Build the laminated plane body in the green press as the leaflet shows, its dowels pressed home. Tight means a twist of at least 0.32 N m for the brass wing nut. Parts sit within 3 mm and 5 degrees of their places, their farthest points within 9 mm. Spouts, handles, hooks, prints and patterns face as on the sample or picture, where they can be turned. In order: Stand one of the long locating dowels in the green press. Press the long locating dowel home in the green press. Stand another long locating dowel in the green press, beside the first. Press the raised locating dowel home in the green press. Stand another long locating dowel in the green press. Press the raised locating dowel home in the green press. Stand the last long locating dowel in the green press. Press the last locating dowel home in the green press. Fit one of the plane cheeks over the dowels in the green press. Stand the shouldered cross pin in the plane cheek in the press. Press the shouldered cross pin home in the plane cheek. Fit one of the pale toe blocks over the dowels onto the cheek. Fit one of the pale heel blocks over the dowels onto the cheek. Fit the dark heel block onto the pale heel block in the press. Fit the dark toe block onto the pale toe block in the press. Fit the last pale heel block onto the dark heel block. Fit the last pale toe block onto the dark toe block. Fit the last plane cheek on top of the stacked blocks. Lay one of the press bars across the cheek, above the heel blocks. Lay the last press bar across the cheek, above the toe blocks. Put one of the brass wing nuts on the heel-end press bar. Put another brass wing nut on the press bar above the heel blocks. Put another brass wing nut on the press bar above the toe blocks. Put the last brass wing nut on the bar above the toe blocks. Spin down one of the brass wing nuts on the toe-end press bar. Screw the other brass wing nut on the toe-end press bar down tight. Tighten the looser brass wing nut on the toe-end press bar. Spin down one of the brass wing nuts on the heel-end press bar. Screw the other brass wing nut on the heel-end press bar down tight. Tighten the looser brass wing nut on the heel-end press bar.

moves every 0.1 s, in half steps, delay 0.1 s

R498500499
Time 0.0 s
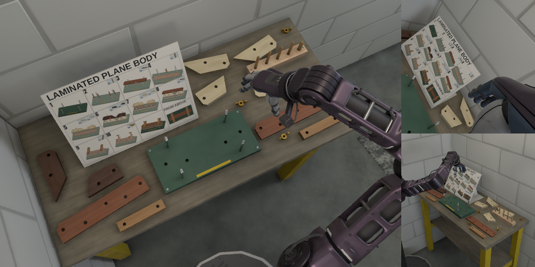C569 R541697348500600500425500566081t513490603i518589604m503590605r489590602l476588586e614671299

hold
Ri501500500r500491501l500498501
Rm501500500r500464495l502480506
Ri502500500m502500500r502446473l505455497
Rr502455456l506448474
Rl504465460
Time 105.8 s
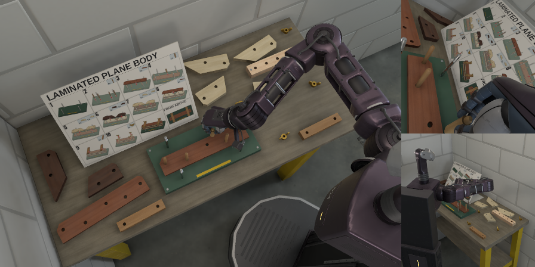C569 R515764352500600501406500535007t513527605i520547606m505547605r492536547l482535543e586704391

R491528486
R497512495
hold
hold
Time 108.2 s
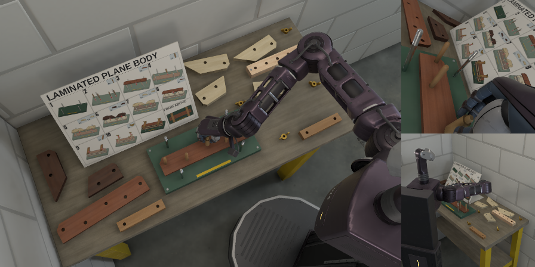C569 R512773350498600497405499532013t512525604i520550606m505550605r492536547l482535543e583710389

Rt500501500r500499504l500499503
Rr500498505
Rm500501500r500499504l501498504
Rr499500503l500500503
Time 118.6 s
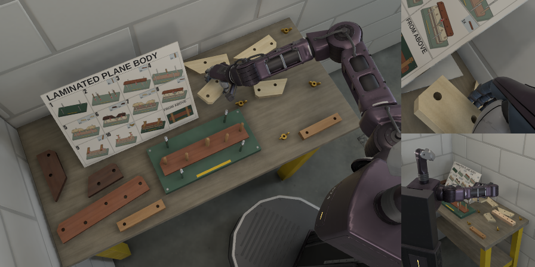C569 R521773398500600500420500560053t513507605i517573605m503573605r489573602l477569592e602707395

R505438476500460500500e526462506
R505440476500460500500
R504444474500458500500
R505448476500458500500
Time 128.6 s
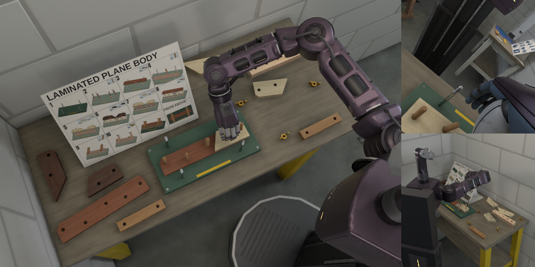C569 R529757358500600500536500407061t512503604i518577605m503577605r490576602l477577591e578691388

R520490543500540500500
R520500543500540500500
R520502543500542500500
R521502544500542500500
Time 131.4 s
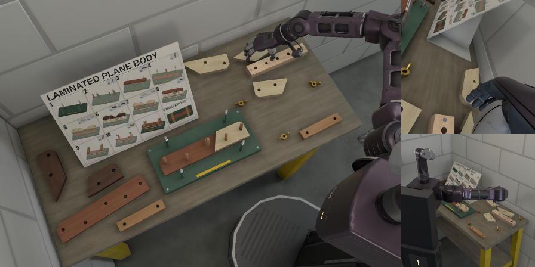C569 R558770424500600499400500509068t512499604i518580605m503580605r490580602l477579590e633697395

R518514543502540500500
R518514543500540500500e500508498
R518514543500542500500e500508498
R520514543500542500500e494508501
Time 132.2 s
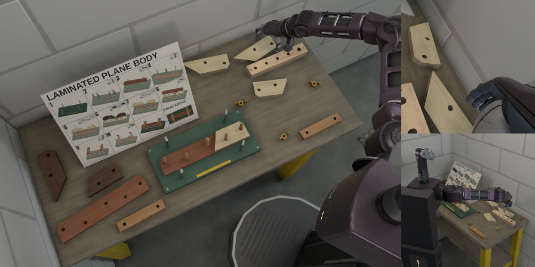C569 R566777443500600500422500563068t512499604i518580605m503580605r490580602l477579590e632700395

R514510534500532500500
R509506522502524500500
R505502511
hold
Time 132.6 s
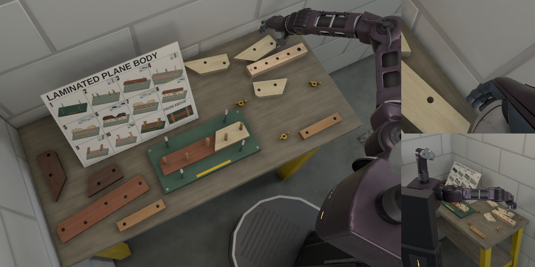C569 R569779450500600500438500579068t512499604i518580605m503580605r490580602l477579590e628701395

hold
R499498496500500500500
hold
R499508496
R499524496
R499536496
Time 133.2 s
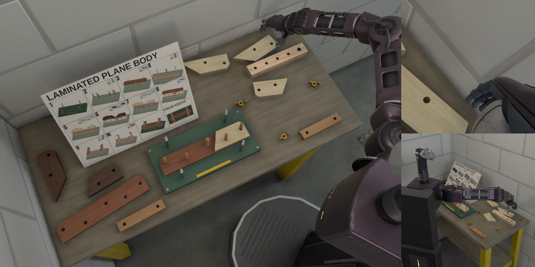C569 R569780451500600500440500580068t512499604i518580605m503580605r490580602l477579590e628701396

R499540496
R499536496
R499530496
R499522496
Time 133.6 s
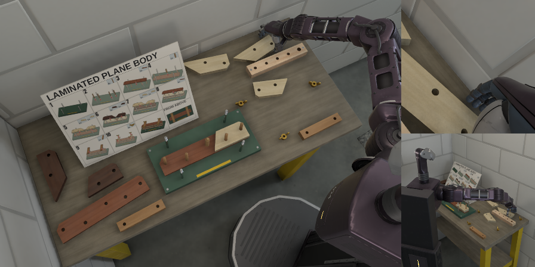C569 R569788451500600500439500580068t512499604i518580605m503580605r490580602l477579590e624704396

hold
hold
hold
Rt500505500i500495500m500495500r500495500l500495502
hold
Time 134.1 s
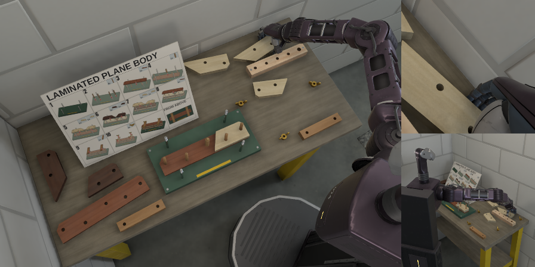C569 R569791451500600500439500580068t512499604i518580605m503580605r490580602l477579590e622706396

Rt500505500i500495500l500495501
Rt500505500i500495500m500495500r500495500l500495500
Rt500505500i500495500m500495500r500495500
Rt500505500i500495500m500495500r500495500l499496500
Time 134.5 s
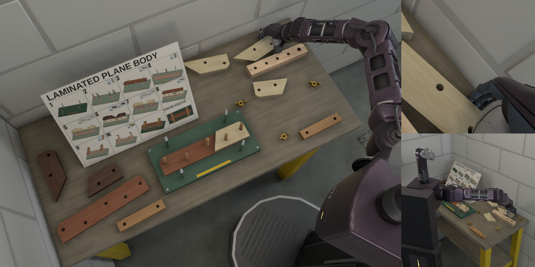C569 R569791451500600500439500580057t512504604i518574605m503574605r490574602l477571592e622706396

Rt500507500i500497500m500499500r500495500l500499500
Rt501522498i500491500m500496499r500498500
Rt502535494i500484499m500492499r500497500
Rt502539491i500481498m500490498r500496500
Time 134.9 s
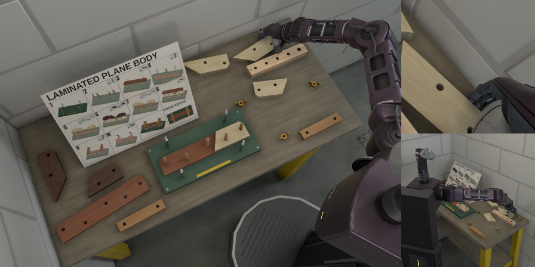C569 R569791451500600500439500580054t513506604i518572605m503573605r490572602l477570592e622706396

Ri500478497m500488498l500498500
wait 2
Ri499478497
hold
R499496496
R501478496
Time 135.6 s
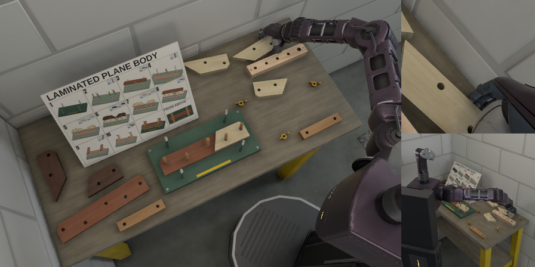C569 R569791451500600500439500580053t513508605i517573605m503573605r489573602l477568592e622706396

R505458495500498500500
R520444481500490500500
R536440463500480500500
R556446448500470502500
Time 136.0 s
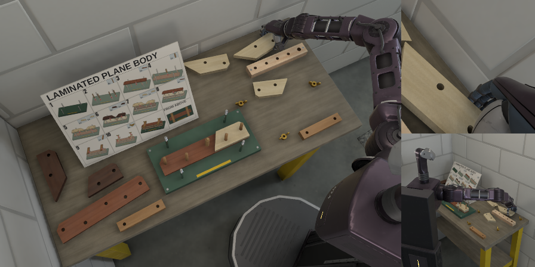C569 R571784450500600500437500578053t513507605i517573605m503573605r489573602l477568592e628703395

R565456437499462502500t500537490m501488498
R571464434498458500500
R570464432500458500500
R570466432500458500500
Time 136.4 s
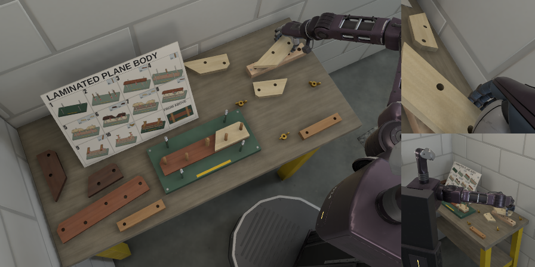C569 R583775439500600500421500561053t513508605i517573605m503573605r489573602l477568592e648699389

R570464432498458500500e583508442
R569464435498458500500e578516437
R569466435498458500500
R569466435498460499500
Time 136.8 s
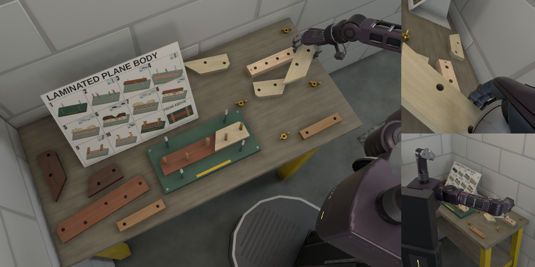C569 R598767426500600501406499535053t512508605i517573605m503573605r489573602l477568592e666700377

R571466434498460499500
R571464434498458500500
R569466437498458500500
R564468440500462498500
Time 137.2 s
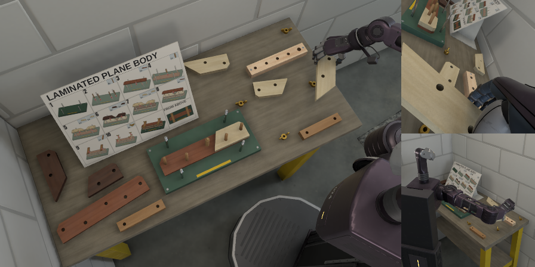C569 R612761413500600500400500508053t512508605i517573605m503573605r489573602l477568592e677702364

R558472448500466498500e526504455
R544478459498474499500
R529486473498482500500e510496481
R513492487e503490495
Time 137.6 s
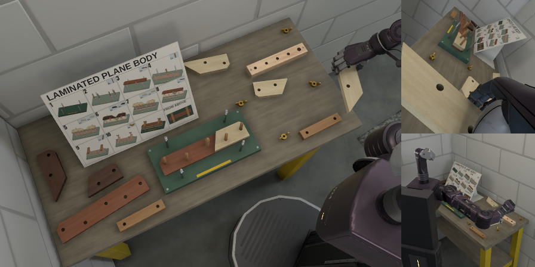C569 R624755403500600501401500484053t512508605i517573605m503573605r489573602l477568592e683703355

Re500494500
R498498499498500499500
hold
hold
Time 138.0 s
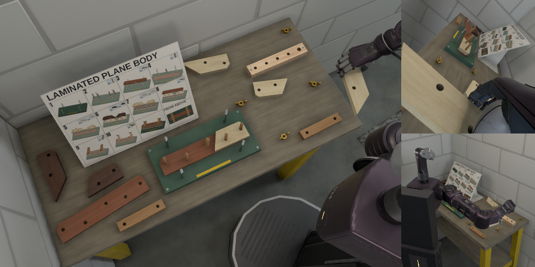C569 R626754401500600500402500480053t512508605i517573605m503573605r489573602l477568592e684702353

B502501503
B507505511
B515511524
B524518537
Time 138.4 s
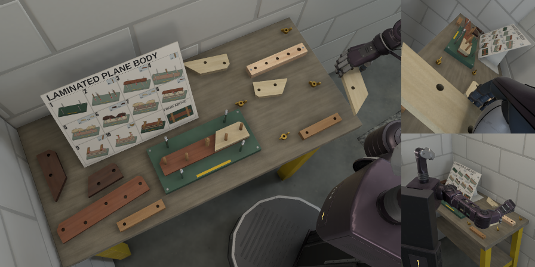C569 R624754401500600499402499479053t512508605i517573605m503573605r489573602l477568592e681701354

B531524548
B536529557
B541532565
B545536572
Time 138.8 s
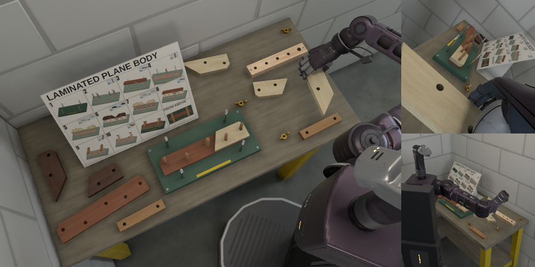C569 R591754399500600499406500466053t512508605i517573605m503573605r489573602l477568592e655701361

B547539576
B548540578
B548540579
B546537575
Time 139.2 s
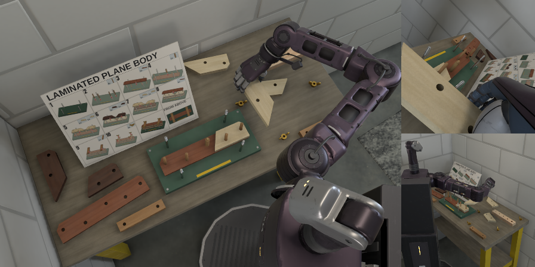C569 R539754386500600499416500446053t512508605i517573605m503573605r489573602l477568592e610701363

B544535571
B541532565
B535528556
B528522546
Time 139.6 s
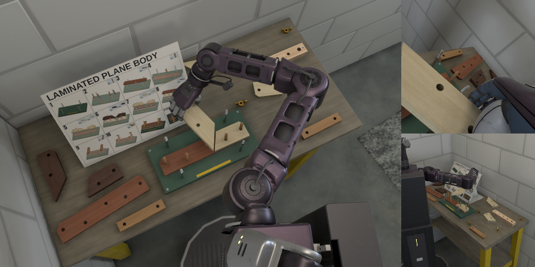C569 R493754364500600499429500429053t512508605i517573605m503573605r489573602l477568592e568701356

B521517534
B514511522
B507504510
hold
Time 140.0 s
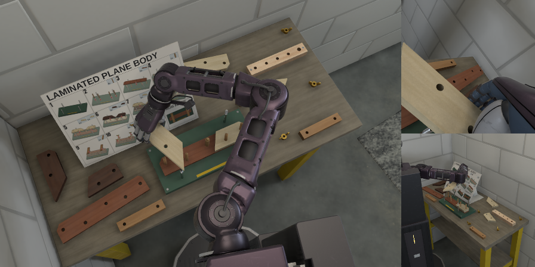C569 R472754348501600500437500422053t512508605i517573605m503573605r489573602l477568592e547701349

hold
hold
hold
hold
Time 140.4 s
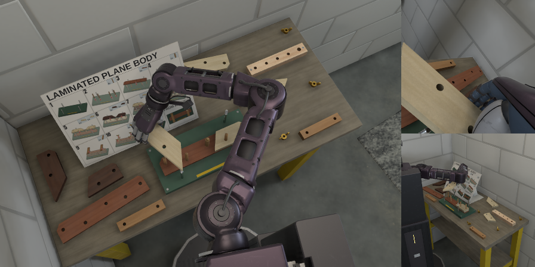C569 R472754348500600499438500422053t512508605i517573605m503573605r489573602l477568592e546702349

hold
hold
R503500493500488500500e495490503
R505502486500476500500e487480507
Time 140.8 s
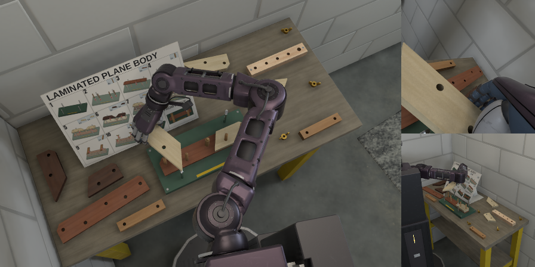C569 R472754348500600500438500422053t512508605i517573605m503573605r489573602l477568592e546701349

R508504482500468500500e478464511
R508504480500464500500e476462512
R510504479500460500500
R510504479500460500500
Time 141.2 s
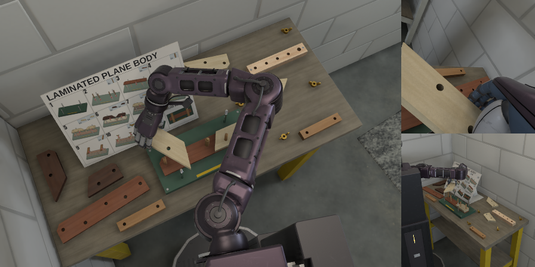C569 R473755345500600500455500411053t512508605i517573605m503573605r489573602l477568592e543695350

R510506479500460500500
R510504479500460498500e459446510
R511504479501460498500e453430509
R510506479501460498500e454446507
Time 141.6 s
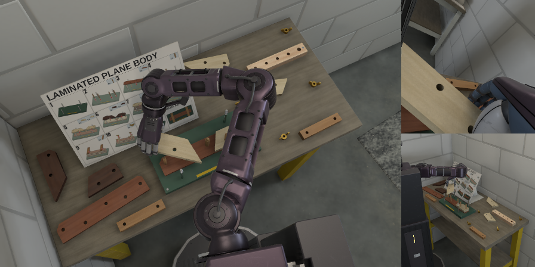C569 R476756342500600499482499402053t512508605i517573605m503573605r489573602l477568592e538691352

R510504479500460500500e464470504
R510504481500460500500e464476504
R511506479500460500500e468482503
R511508479500462500500e470484503
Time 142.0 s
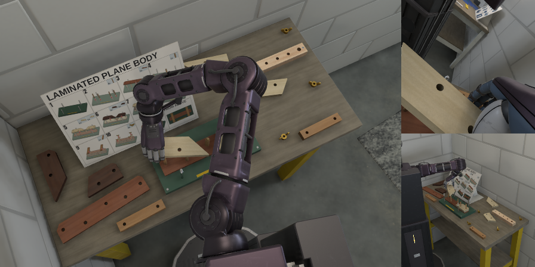C569 R478757338500600500510500401053t512508605i517573605m503573605r489573602l477568592e530682353

R512512481500462500500e466484502
R510518483500462500500e464488502
R509524486500470500500
R506524488500482500500
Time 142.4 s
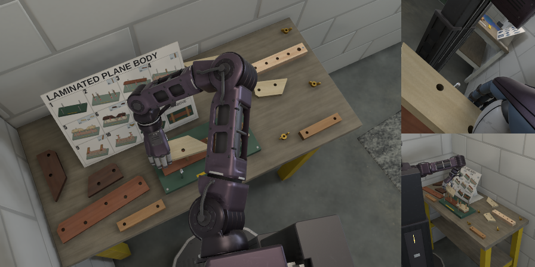C569 R480760334500600500537500407053t512508605i517573605m503573605r489573602l477568592e523679353

R503516493
hold
hold
hold
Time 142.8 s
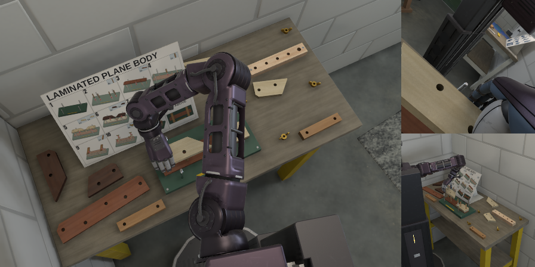C569 R481763333500600500544500410053t512508605i517573605m503573605r489573602l477568592e520680354

hold
hold
R498500499i500478497m500488498r501494499
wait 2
R498498499
hold
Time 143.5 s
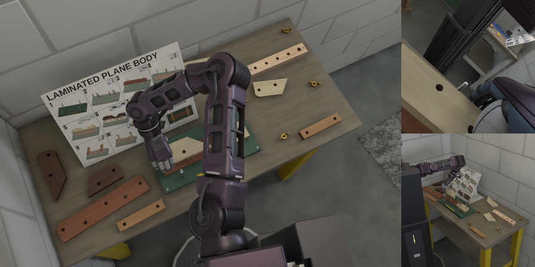C569 R481764333500600500544500410053t512508605i518573605m503573605r490573602l477568592e520680354

hold
R501500496501498498500
R503504497503496495500
R505508497503496495500
R505508497503498493500
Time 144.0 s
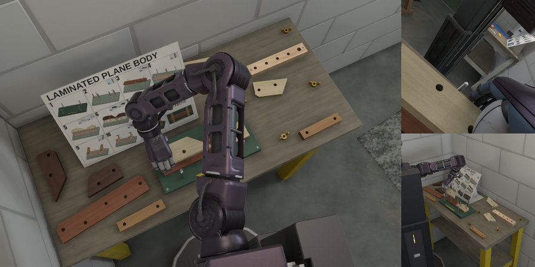C569 R481764333501600501546500411053t512508605i518573605m503573605r490573602l477568592e520681354

R505506497503498493500
R504508499
R502510500502500500500
R500512498
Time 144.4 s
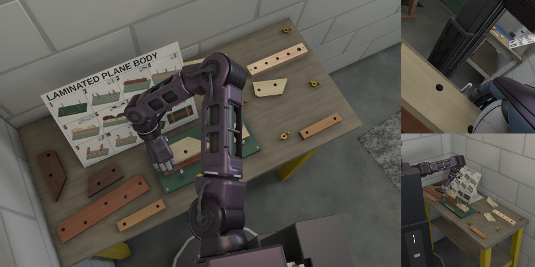C569 R482766333505600502547500412053t512508605i518573605m503573605r490573602l477568592e518682354

R500512498500502500500
R500498498500500500500
hold
R498498499
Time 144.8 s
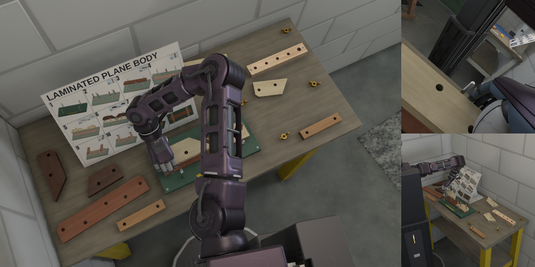C569 R483767333504600502547500412053t512507605i518573605m503573605r490573602l477568592e517682354

hold
hold
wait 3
R498498499499500502500
R498500499
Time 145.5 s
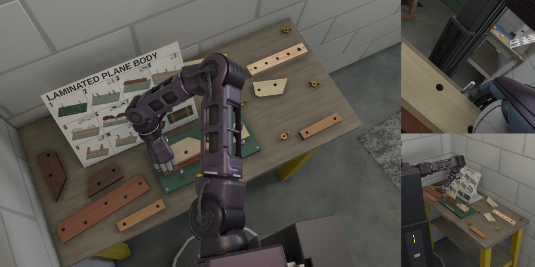C569 R482767333505600502547500412053t512507605i518573605m503573605r490573602l477568592e517682354

hold
R499502496500500502500
R501504498
hold
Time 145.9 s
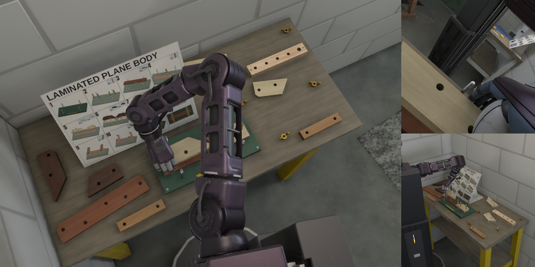C569 R482767333503600501547500412053t512507605i518573605m503573605r490573602l477568592e518682354

R500504500
R500504500
R498506499500502498500
R498506499
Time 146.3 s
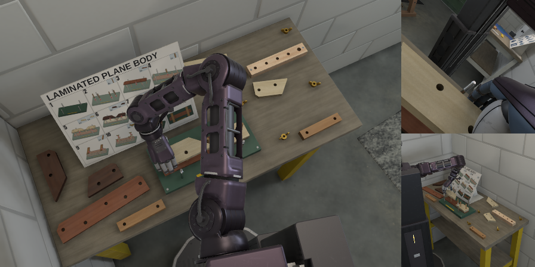C569 R483768334503600501547500411053t512507605i518573605m503573605r490573602l477568592e518682354

hold
hold
R498500499
hold
hold
hold
hold
hold
R500500498t502537490r500494500
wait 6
Rt501519498i500489500m500494500r500497500
Rt500501500i500499500m500499500r500500501
Rt500498500i500502500m500502500r500502500l500502500
Rt500496500i500504500m500504500r500504500l500505500
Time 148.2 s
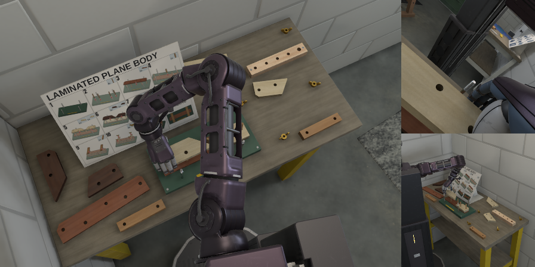C569 R482768334503600501546499411055t512506605i518573605m503574605r490574602l477568592e518682354

Rt500490499i500509500m500509500r500509499l500510499
Rt500492500i500508500r500506500
Rt500496500i500503500m500502500r500501500
Rt500501500i500497500m500497500l500502499
